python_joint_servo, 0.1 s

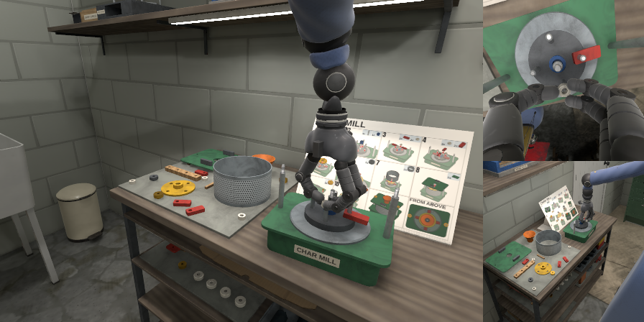R joints 112 46 -131 87 -68 12 -141, 840 -482 135, 1 -6 -100, -1 -100 6, 10, tips 0 -18 159, 15 15 161, -15 14 160. Torso joints 734. Base. Camera 351 -758 433, 61 71 -35, 76 -65 1
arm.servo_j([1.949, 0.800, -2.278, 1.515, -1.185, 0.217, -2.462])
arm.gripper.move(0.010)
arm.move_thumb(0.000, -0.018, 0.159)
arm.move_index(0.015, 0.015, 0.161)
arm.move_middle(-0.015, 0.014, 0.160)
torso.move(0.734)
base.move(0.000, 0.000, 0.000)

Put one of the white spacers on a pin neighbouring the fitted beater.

arm.servo_j([1.906, 0.814, -2.232, 1.507, -1.201, 0.188, -2.473])
arm.gripper.move(0.000)
arm.move_thumb(0.000, -0.015, 0.158)
arm.move_index(0.015, 0.010, 0.158)
arm.move_middle(-0.015, 0.011, 0.158)
